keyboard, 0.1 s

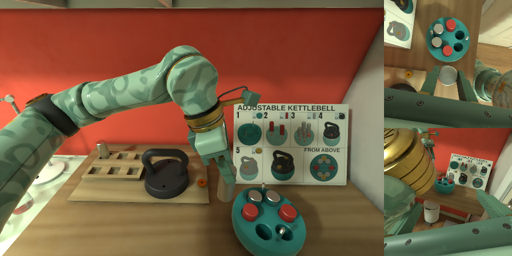R 322 219 -218, -23 19 96, 89 -35 28, 110. L 78 255 251, 40 91 -5, -11 0 -99, 35. Base. Head 22 31. Camera 501, 0 52 86, 100 0 0

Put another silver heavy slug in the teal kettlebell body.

L> d21 f1 s10 e4 x7
